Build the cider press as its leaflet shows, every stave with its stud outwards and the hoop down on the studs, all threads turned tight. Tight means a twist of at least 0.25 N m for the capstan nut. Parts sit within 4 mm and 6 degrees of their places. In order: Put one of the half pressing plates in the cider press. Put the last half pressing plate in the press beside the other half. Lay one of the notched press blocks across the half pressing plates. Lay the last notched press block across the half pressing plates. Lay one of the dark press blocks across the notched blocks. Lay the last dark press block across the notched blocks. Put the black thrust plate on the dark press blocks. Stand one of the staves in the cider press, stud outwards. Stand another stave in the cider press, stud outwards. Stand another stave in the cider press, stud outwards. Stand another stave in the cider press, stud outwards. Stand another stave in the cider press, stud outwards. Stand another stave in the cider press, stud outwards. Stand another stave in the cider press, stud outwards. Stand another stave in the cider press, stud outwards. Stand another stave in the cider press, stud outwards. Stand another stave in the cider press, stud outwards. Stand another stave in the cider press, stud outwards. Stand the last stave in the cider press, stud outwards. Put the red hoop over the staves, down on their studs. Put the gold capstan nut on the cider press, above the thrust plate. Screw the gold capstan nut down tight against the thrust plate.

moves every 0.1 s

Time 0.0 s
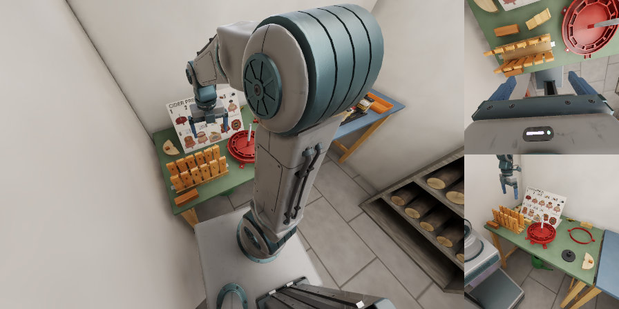C553 R479614362500600499595500531110e516521290

R500500500500500500460
R494504503500499500460
R484511508500497500460
R470520514500488499500
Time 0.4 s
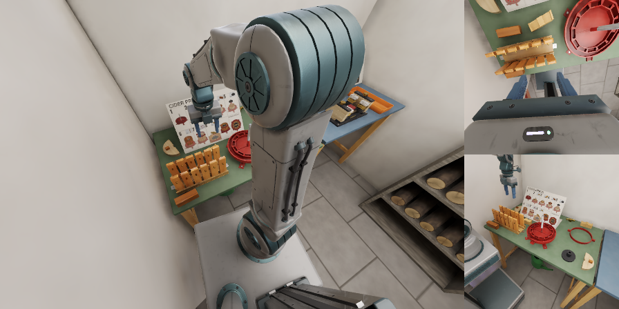C553 R475617364500600499594500534062e514522293

R459528520501477499500
R452533523501467499500
R451534524501462499500
R450534524502459499500
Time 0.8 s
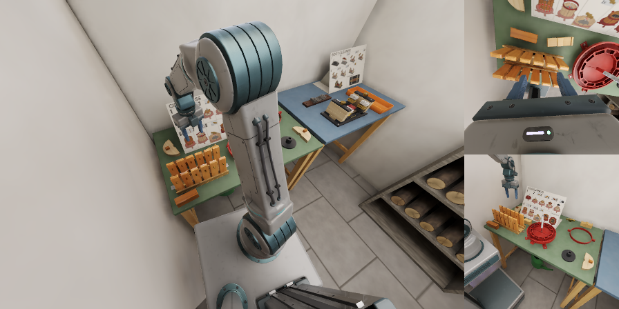C553 R456630373502600500568498573062e502528308

R450534524502459499500
R450534524502458499500
R450534525502458500500
R450534525502458501500
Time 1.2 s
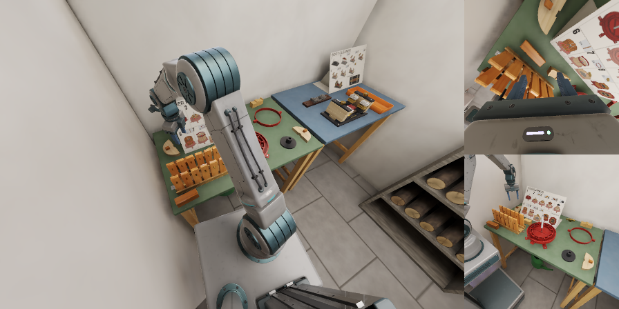C553 R435644383502600503517496599062e489540323

R450533524502459501500
R449534524503459500500
R449534524503458501500
R452536523502461501500
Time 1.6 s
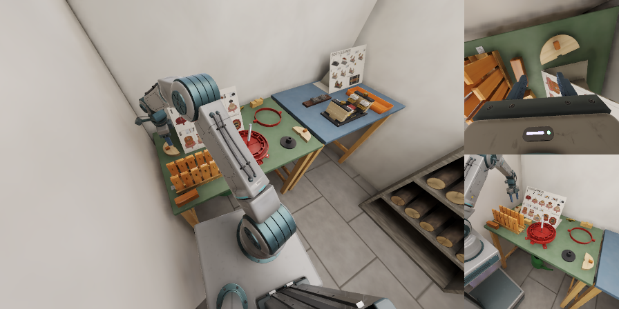C553 R417656391499600506466494594062e478557337

R457537522502467501500
R467535516502478501500
R479528509501488501500
R492517504
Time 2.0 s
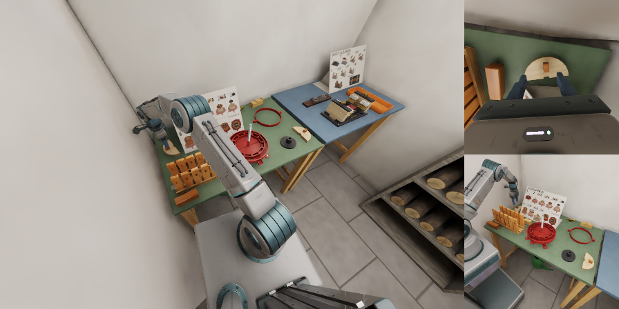C553 R404671398496600506437493577062e470576345

R498507502
hold
hold
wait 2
R500507500
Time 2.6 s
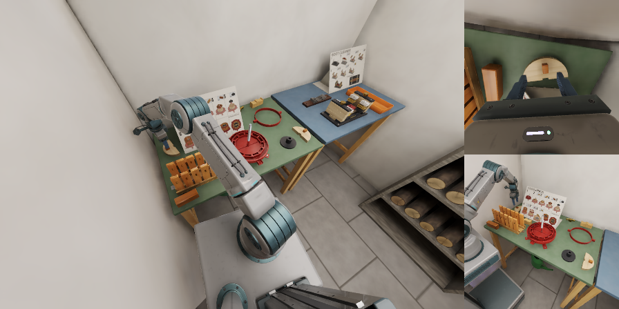C553 R403672398495600506437492577062e469577345

R500515499499499500500
R500519499
R500517500499500500500
R500515500
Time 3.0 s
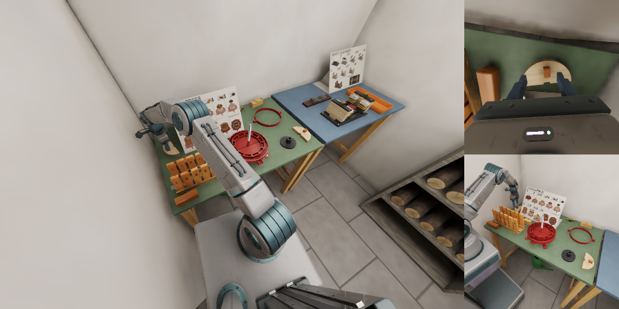C553 R403679398495600505436493577062e468581346

R499515500
R500514500
R500513500
R500510500
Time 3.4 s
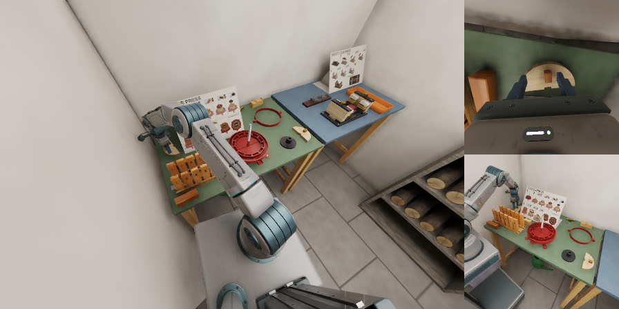C553 R403684398495600505436493577062e467585347

R500509500
R500507500
R501505500
R500503500
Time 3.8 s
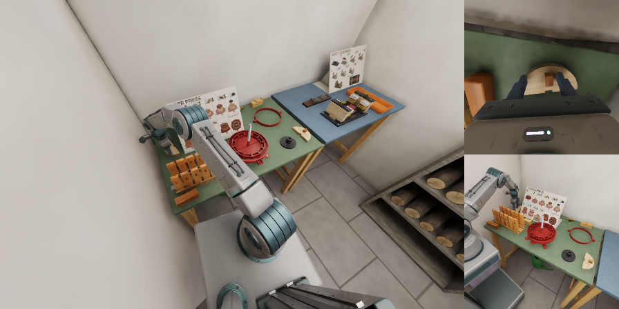C553 R403687398495600505436493577062e467586348

hold
hold
R501499500500500500460
R501499500500500500460
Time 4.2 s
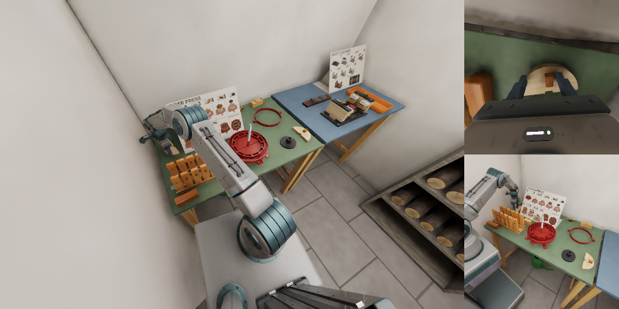C553 R403688398495600505436493577060e467587348

R500500500500500500460
R500501499499500500471
hold
R500501500500500500500
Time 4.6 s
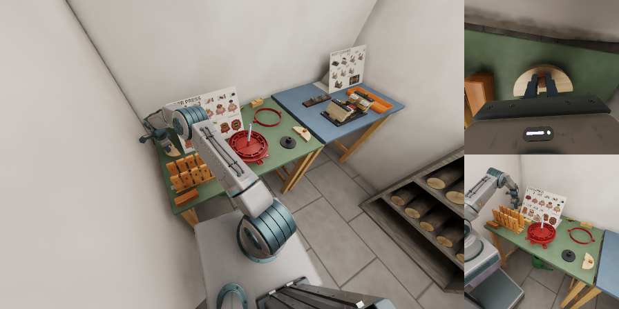C553 R403687398495600504436494577016e467587348

hold
hold
R500488500
R500472500
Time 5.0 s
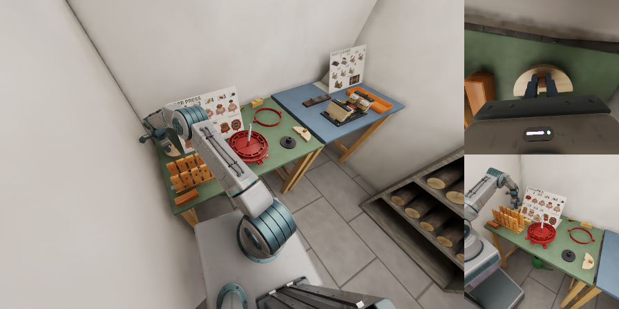C553 R403686398496600504436494577015e467586347

R500451500
R501439499
R500431500
R500430500
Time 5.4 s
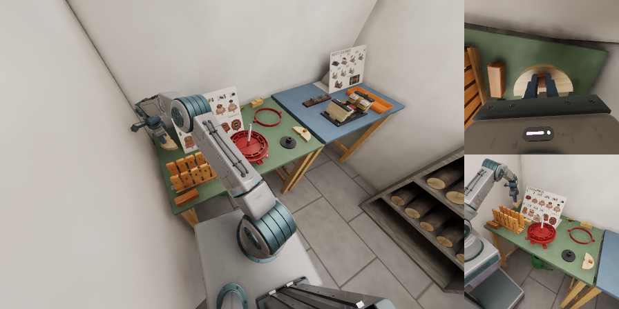C553 R403664398495600505436493577015e471574344

R501431500
R505432501500501500500
R515435502500505500500
R528440504499511499500
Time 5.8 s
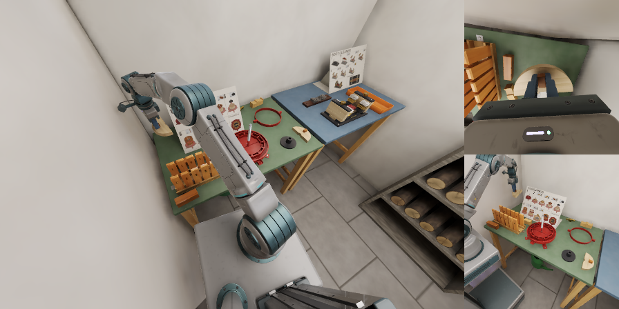C553 R404639398495600505437493577015e475563340

R544454506499522499500
R557469509499532499500
R565484509499538499500
R568492510498540499500
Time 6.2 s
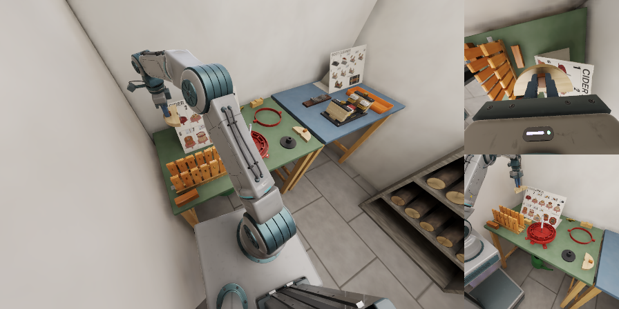C553 R423622401498600505467495594015e487549335

R569498510498540499500
R569499510498540499500
R569499510499540500500
R569498510499540500500
